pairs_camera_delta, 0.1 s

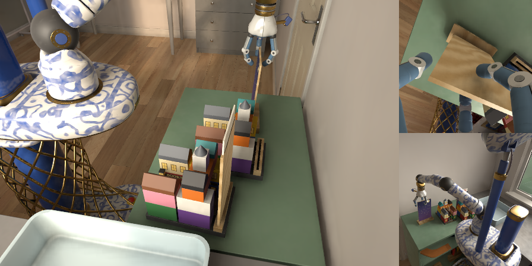R 195 -242 931, 1 76 65, -15 64 -75, 54, tips 0 -56 147, 21 12 146, -22 12 147. Base. Camera 649, -1 -76 -65

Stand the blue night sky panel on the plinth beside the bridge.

position x=+0 y=+0 z=+0 rotation rx=+0.0 ry=+0.0 rz=+0.0 grip=-11 thumb thumb_x=+0 thumb_y=+9 thumb_z=+0 index index_x=-7 index_y=-4 index_z=+1 middle middle_x=+8 middle_y=-4 middle_z=+1 | base forward=+0 left=+0 turn_left=+0.0
